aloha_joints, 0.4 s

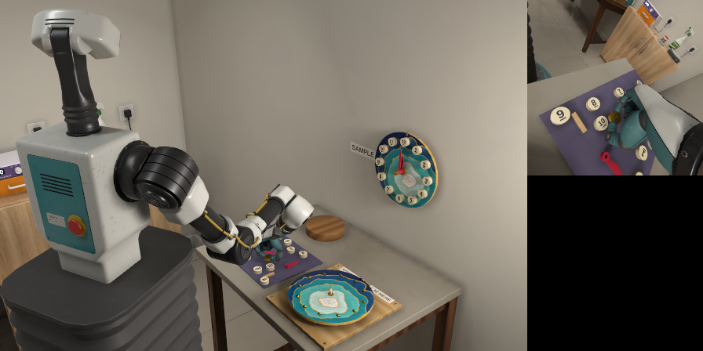R joints 33 1 61 38 -91 -85, 514 -130 825, 0 0 -100, 7 100 0, 11, tips 18 28 107, 18 62 108, 7 45 63, -11 42 56, -22 42 51. Torso joints 440. Base. Camera -690 -770 1729, 81 43 -41, 46 -89 -4
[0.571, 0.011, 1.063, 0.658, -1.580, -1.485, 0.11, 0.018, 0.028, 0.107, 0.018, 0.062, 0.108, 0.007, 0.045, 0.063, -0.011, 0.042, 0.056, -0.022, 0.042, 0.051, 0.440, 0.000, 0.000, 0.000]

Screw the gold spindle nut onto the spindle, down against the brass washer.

[0.572, 0.011, 1.060, 0.659, -1.580, -1.486, 0.00, 0.018, 0.036, 0.102, 0.020, 0.049, 0.101, 0.007, 0.044, 0.063, -0.011, 0.043, 0.056, -0.022, 0.042, 0.051, 0.440, 0.004, 0.022, -0.083]
